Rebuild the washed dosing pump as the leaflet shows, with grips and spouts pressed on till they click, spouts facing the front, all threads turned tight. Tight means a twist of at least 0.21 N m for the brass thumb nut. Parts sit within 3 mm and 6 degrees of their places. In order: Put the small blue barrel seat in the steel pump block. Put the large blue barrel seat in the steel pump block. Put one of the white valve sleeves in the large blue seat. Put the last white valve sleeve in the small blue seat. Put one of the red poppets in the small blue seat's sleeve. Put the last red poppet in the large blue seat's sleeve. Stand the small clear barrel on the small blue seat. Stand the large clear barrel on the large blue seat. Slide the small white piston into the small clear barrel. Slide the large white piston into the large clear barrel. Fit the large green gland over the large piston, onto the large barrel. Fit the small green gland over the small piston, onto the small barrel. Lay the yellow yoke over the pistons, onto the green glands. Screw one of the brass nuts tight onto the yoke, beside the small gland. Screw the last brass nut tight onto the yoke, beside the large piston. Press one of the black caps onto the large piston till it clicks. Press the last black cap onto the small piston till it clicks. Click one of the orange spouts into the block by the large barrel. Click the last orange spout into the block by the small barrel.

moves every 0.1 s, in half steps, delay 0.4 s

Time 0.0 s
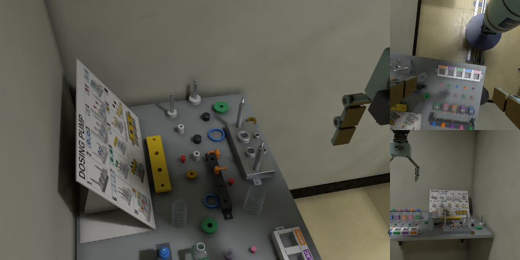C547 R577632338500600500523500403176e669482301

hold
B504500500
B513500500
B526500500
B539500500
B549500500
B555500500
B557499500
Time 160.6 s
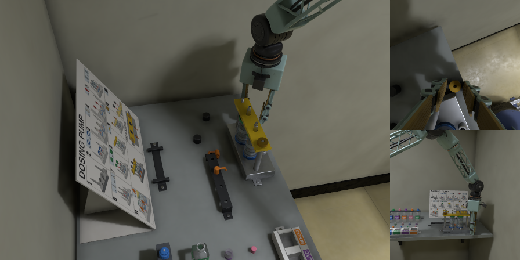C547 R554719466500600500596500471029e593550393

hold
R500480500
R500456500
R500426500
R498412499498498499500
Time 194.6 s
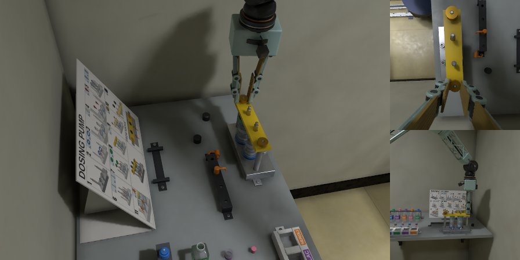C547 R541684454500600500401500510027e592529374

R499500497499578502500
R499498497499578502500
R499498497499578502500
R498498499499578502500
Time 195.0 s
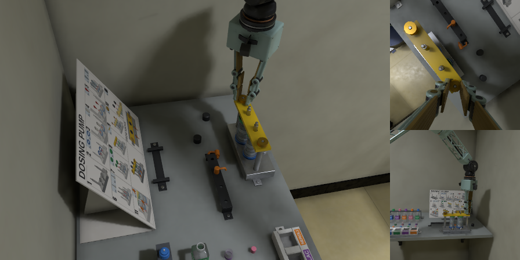C547 R541684454500600500424500565027e592529374

R498498499500578500500
R498498499500578500500
R498498499499580502500
R498498499499578502500
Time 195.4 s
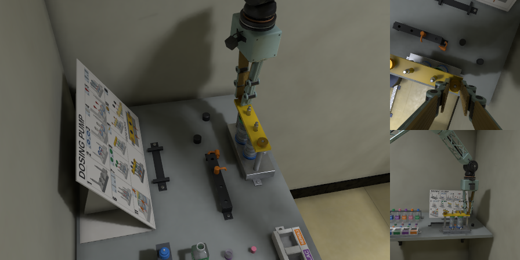C547 R541684454500600500474500597027e592529374

R498498499500578500500
R498498499500576500500
R498498499500554500500
R498498499500522500500
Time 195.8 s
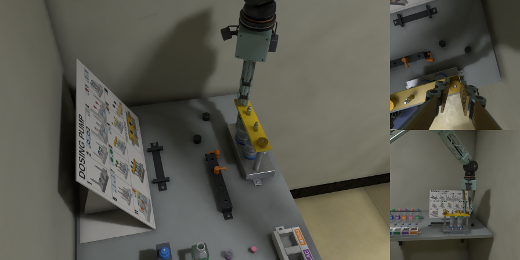C547 R541684454500600500541500591027e592529374

hold
hold
R498498499500500500510
hold
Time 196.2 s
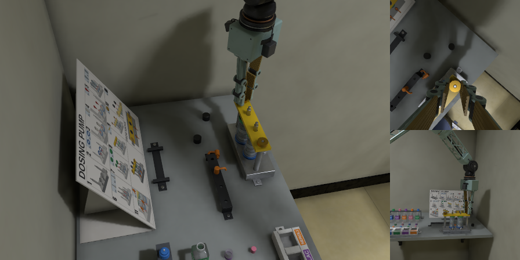C547 R541684454500600500573500569027e592529374

hold
hold
hold
hold
R500500500499488502500
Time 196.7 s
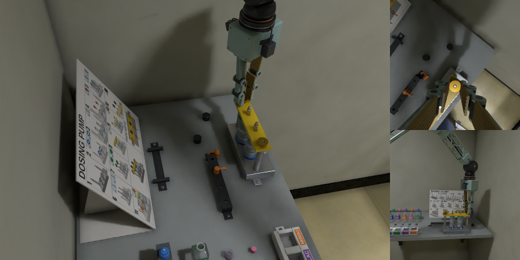C547 R541684454500600500573500568037e592529374

R500500500499458502500
R502500501500434500500
R500500500500422500500
R500500500500422500500
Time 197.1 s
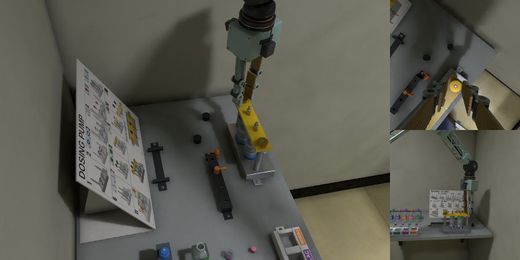C547 R541684454500600500571500571037e592529374

R500500500500422500500
R500500500500422500500
R500500500500422500500
R500500500500422500500
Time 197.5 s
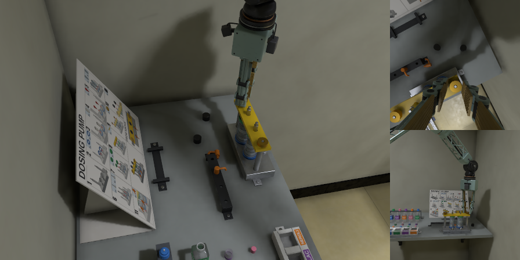C547 R541684454500600500523500597037e592529374

R500500500500422500500
R500500500500422500500
R500500500500422500500
R500500500500422500500
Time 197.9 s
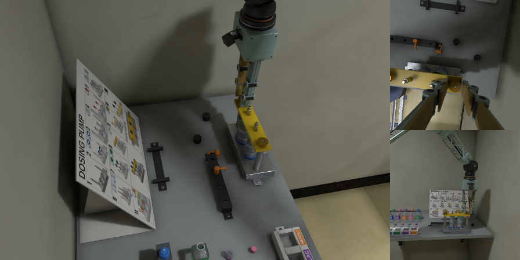C547 R541684454500600500463500593037e592529374

R500500500500422500500
R500500500500422500500
R500500500500422500500
R500500500500422500500
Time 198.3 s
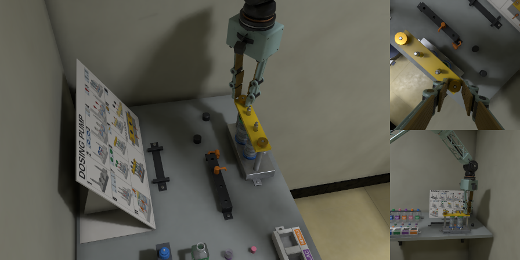C547 R541684454500600500413500549037e592529374

R500500500500422500500
R500500500500422500500
R500500500500422500500
R500500500500424500500
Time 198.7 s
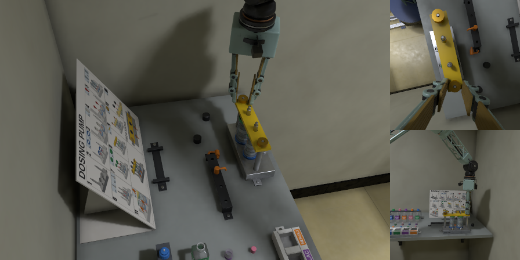C547 R541684454500600500400500498037e592529374

R500500500500424500500
R500500500500422500500
R500500500500422500500
R500500500500422500500
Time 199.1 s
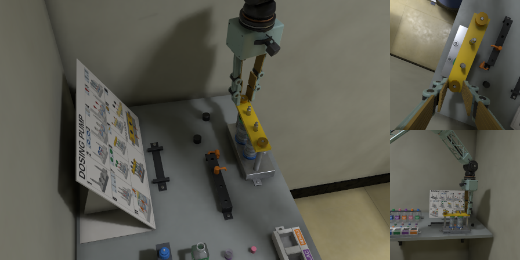C547 R541684454500600500423500436037e592529374

R500500500500422500500
R500500500500432500500
R500500500500462500500
hold
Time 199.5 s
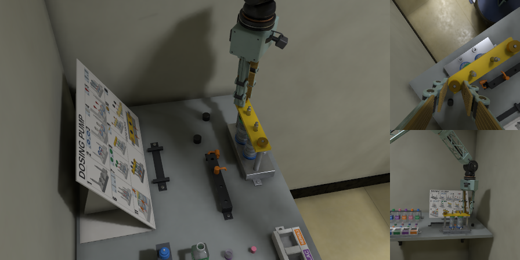C547 R541684454500600500466500406037e592529374

hold
R500500500500500500480
R500500500500500500500
hold
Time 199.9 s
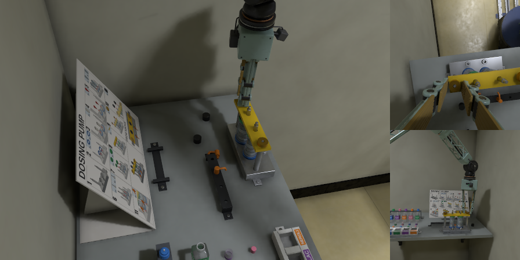C547 R541684454500600500497500400037e592529374

hold
hold
hold
R501500498500510500500
R501500498500540500500
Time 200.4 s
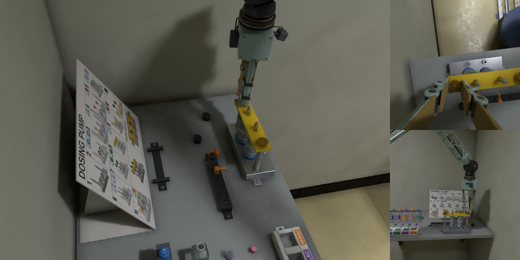C547 R541684454500600500497500400027e592529375

R501500498500568500500
R501500498500580500500
R501500498500580500500
R501500498500580500500
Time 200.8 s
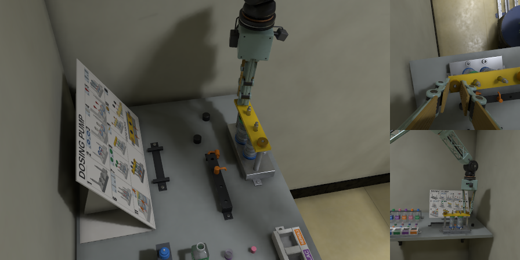C547 R541684454500600500490500400027e592529374

R499500497500580500500
R499500497500580500500
R499500497500580500500
R499500497500580500500
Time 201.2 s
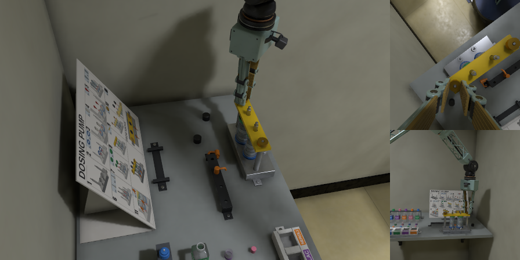C547 R541684454500600500431500428027e592529375

R499500497500580500500
R499500497500580500500
R499500497499580502500
R499500497499580502500
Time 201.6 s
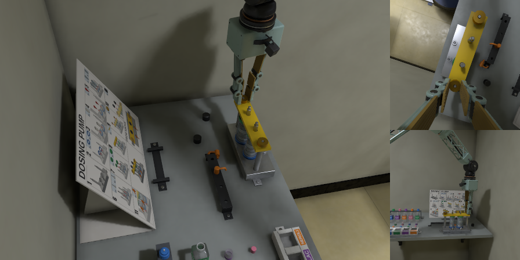C547 R541684454500600500404500473027e592529374

R499500497499578502500
R499500497499564502500
R499500497499548502500
R499500497499538502500
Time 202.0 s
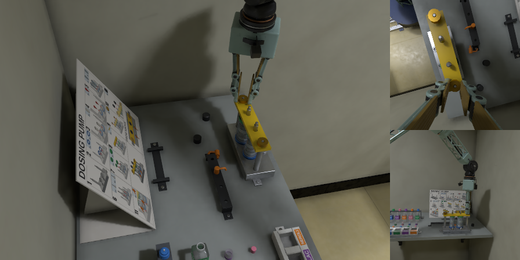C547 R541684454500600500408500540027e592529374

R499500497499536502500
R499500497499536502500
R499500497499536502500
R499500497500536500500
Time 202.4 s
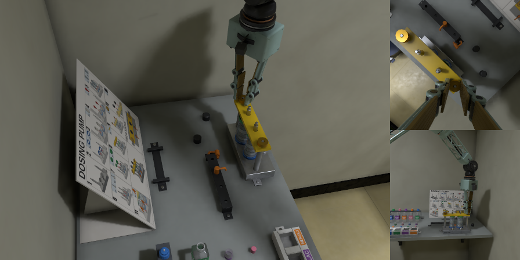C547 R541684454500600500431500573027e592529374

R498500499500536500500
R498500499499536502500
R498500499499536502500
R498500499500538500500
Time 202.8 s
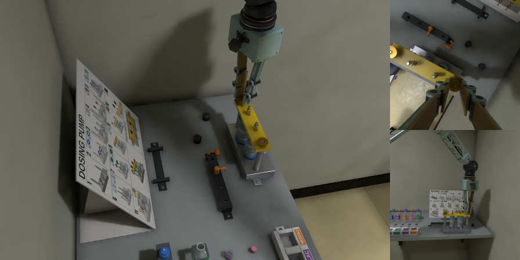C547 R541684454500600500450500587027e592529374

R498500499498538499500
R498500499500526500500
R501500498499512502500
R501500498
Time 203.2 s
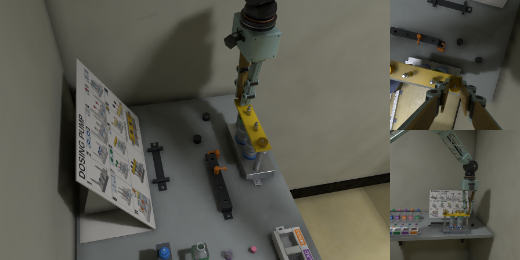C547 R541684454500600500473499596027e592529374

hold
R501500498498504499510
R501500498498504499509
hold
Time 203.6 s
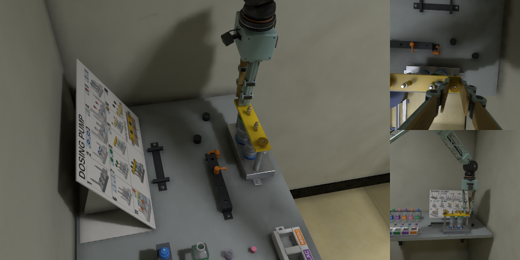C547 R541684454499600500486500599028e593529374

hold
R499498502500502500500
hold
R500500500
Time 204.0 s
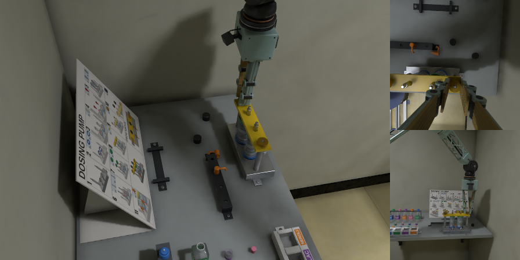C547 R541684454500600500487500599034e592529374

hold
hold
hold
hold
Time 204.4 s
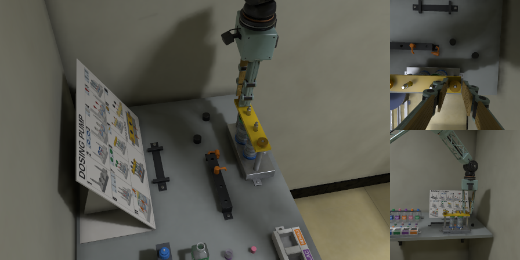C547 R541684454500600500488500599037e592529374

R500476500
R492456504500496500503
R462460520500476500500
R431490540500458500500
R424534543499456497500
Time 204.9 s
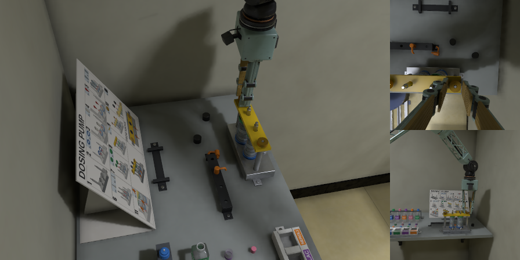C547 R541683454500600500488500599037e593528374

R436566536500462500500
R448592530502468501500
R459600525503474502500
R462598520502478504500
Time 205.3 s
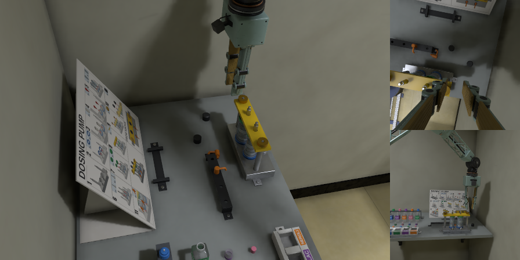C547 R530679460501600499464501593040e586535377

R466592521502480504500
R473572515503484502500
R482548509505488503500
R492524504
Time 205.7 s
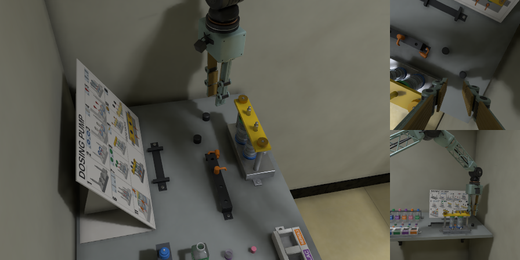C547 R520699466501600499445502584040e577553386

R499510502
hold
hold
R500502500500500500500
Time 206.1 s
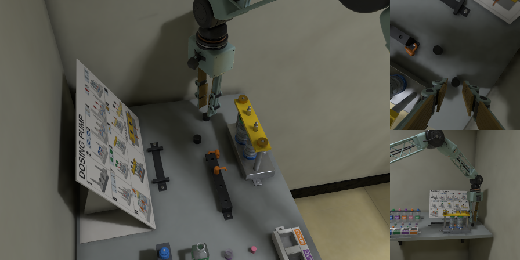C547 R515711469500600500438500579040e573561389

hold
R500512500
R500530500
R500540500
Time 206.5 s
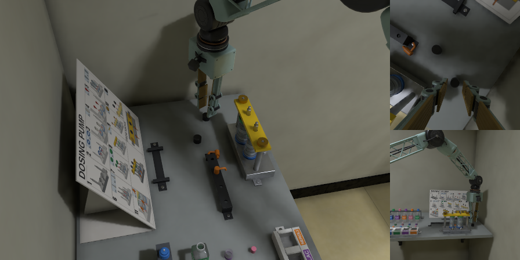C547 R515711469500600500438500579040e573561389

R500534500
R500520500
R500510500
hold
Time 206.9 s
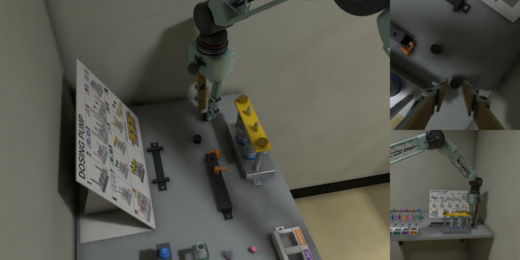C547 R515716469500600500438500579040e572564390

hold
R500500500500500500476
hold
hold
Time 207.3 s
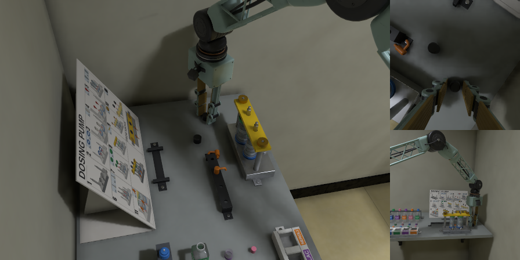C547 R515719469500600500438500579040e572565391

hold
hold
hold
hold
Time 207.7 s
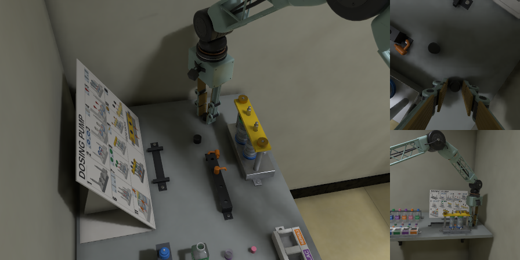C547 R515719469500600500438500579026e572565391

hold
R503480499
R505454496500496500500
R515426486500488500500
R523412477500480500500
R532402468498476499500
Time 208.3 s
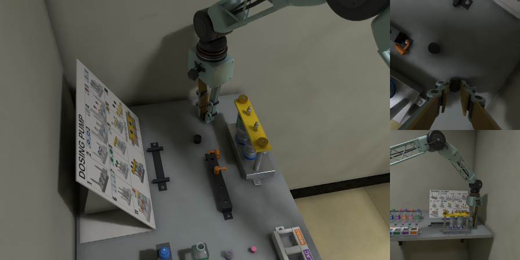C547 R515719469500600500438500579025e572564391

R534400468497476498500
R535404466495474497500
R538408463495470497500
R546418454497462498500
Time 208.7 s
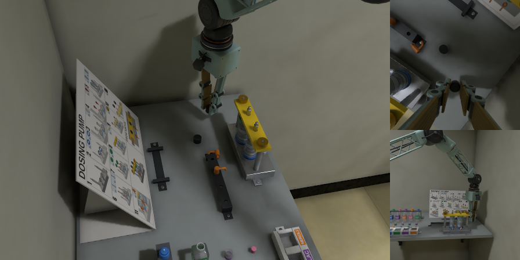C547 R519702465499600502430498571025e578548383

R557434445498456496500
R566454436498450496500
R565470433495448497500
R552490446495460497500
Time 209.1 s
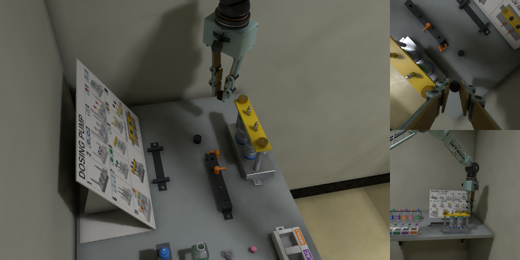C547 R527681457499600501416498554025e587531373

R535508466495474497500
R517512485496486495500
hold
hold
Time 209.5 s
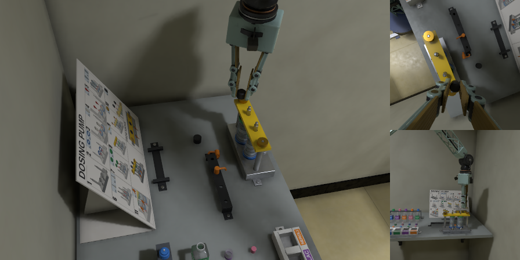C547 R541672444498600502402498520025e597517363

R500500500500500500500
R500500500
R500504500
R500514500
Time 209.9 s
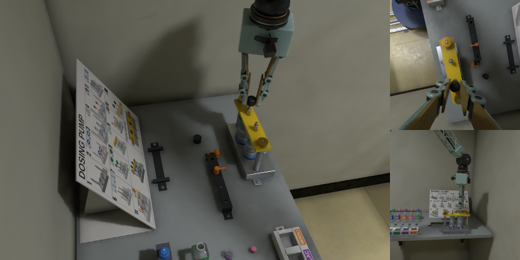C547 R544674440500600500401500512025e597517363

R500518500
R500516500
R500514500
R499514502
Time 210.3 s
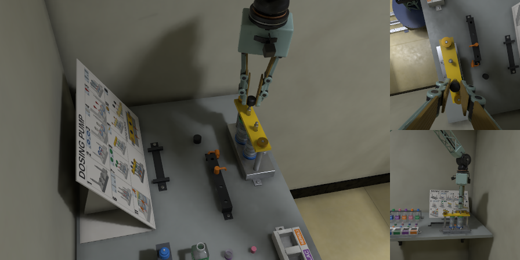C547 R544675440500600500401500512025e597518363

R499512502
hold
hold
hold
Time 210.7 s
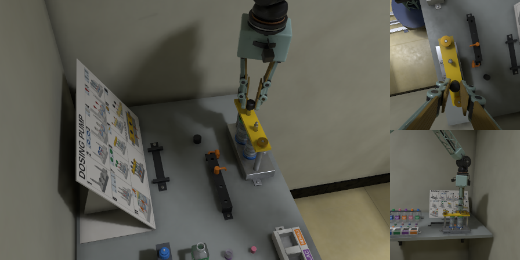C547 R544678440500600500401500512025e596519365

hold
R500510500
R500518500
hold
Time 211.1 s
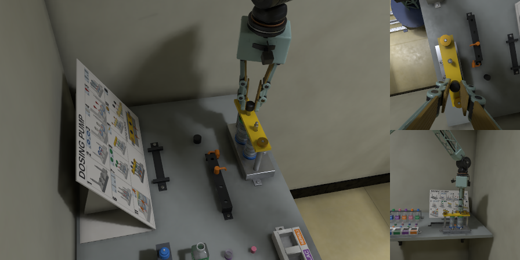C547 R544679441500600500401500512025e596519365

R500518500
hold
hold
R501504498
R501488498
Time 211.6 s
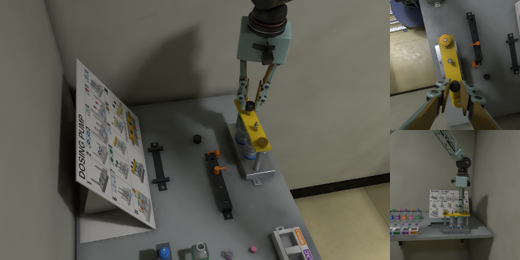C547 R544679441500600500401500512025e595520365

R501476498
R500468500
R499476502
R500486500
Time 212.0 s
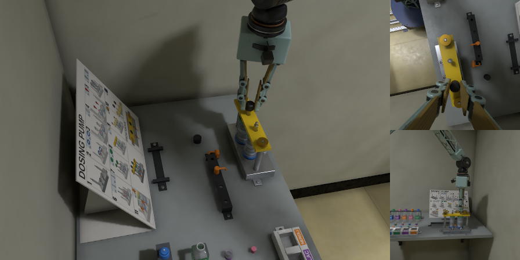C547 R544678440500600500401500512025e596519364

hold
hold
R500500500
hold
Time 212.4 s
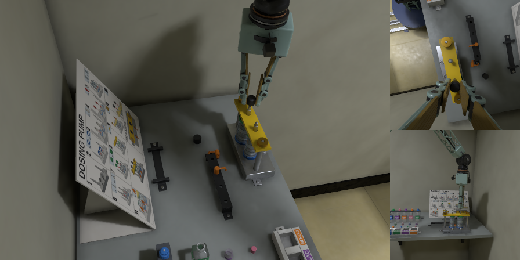C547 R544673441500600500401500512025e597517362

R500502500
R500512500
R500522500
R500522500
R500516500
R500514500
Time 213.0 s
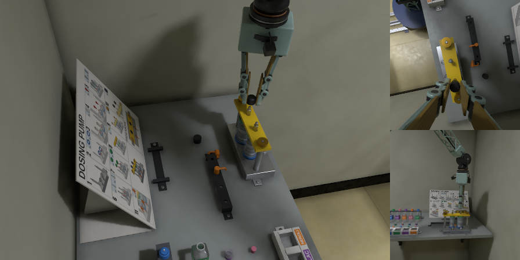C547 R544674440500600500401500512025e597517363

R500514500
R500508500
R500502500
hold
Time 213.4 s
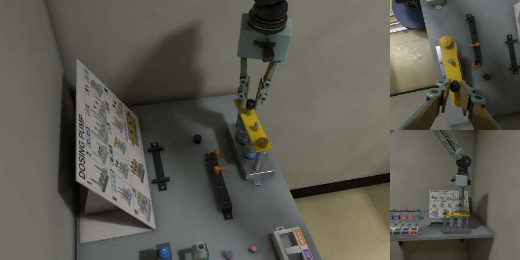C547 R544678440500600500401500512025e596519365

hold
R500502500500500500510
R500502500500500500508
hold
